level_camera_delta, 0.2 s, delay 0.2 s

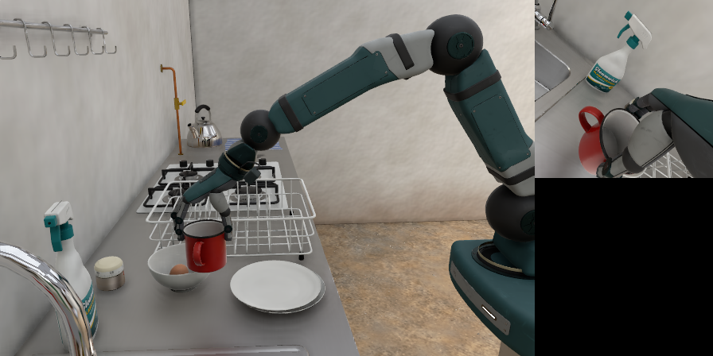R -130 355 752, -1 100 0, -100 -1 7, 77, tips 15 2 125, 21 94 126, 4 93 126. Camera 1435, 0 30 95, 100 2 0

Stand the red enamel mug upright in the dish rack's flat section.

R546470578500516499485t500513501i499490501m500496500
